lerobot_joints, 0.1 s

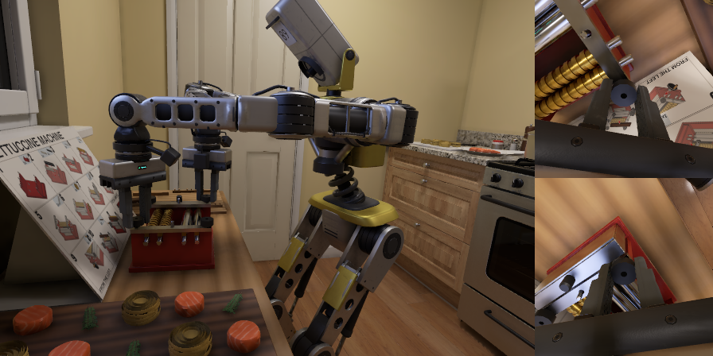R joints 100 20 -100 100 98 -82 33, 411 -31 112, 0 0 -100, -71 70 0, 25. L joints 93 2 -96 36 -84 89 -32, 597 67 113, 0 0 -100, 91 41 0, 27. Torso joints 338. Base. Camera 709 703 341, -53 -82 -22, -84 54 5
{"right_j1.pos": 99.8, "right_j2.pos": 20.2, "right_j3.pos": -99.9, "right_j4.pos": 99.7, "right_j5.pos": 97.8, "right_j6.pos": -82.1, "right_j7.pos": 32.6, "right_grip.pos": 23, "left_j1.pos": 92.8, "left_j2.pos": 1.8, "left_j3.pos": -96.1, "left_j4.pos": 36.1, "left_j5.pos": -83.6, "left_j6.pos": 88.8, "left_j7.pos": -31.9, "left_grip.pos": 24, "t1.pos": 338.4, "forward.pos": 0.0, "left.pos": 0.0, "turn_left.pos": 0.0}

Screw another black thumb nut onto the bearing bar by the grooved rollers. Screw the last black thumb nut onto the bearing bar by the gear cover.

{"right_j1.pos": 100.5, "right_j2.pos": 20.2, "right_j3.pos": -101.4, "right_j4.pos": 99.8, "right_j5.pos": 98.5, "right_j6.pos": -80.5, "right_j7.pos": 62.8, "right_grip.pos": 0, "left_j1.pos": 92.3, "left_j2.pos": 2.0, "left_j3.pos": -95.5, "left_j4.pos": 36.5, "left_j5.pos": -84.3, "left_j6.pos": 88.7, "left_j7.pos": -62.2, "left_grip.pos": 0, "t1.pos": 338.7, "forward.pos": 0.1, "left.pos": 0.0, "turn_left.pos": 0.0}
